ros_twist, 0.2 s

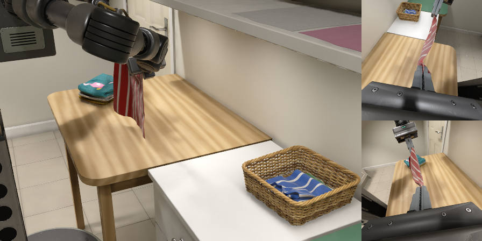R 391 -209 291, 14 88 -46, 99 -10 11, 2. L 392 42 289, 12 -72 -68, -99 -5 -12, 2. Camera -36 -1467 691, 37 83 -40, 91 -42 -2

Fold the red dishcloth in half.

right_twist: {linear: {x: -0.005, y: 0.000, z: 0.000}, angular: {x: 0.00, y: 0.00, z: 0.00}}
right_gripper: {position: 0.000}
left_twist: {linear: {x: -0.004, y: -0.003, z: 0.019}, angular: {x: 0.06, y: -0.01, z: 0.00}}
left_gripper: {position: 0.000}
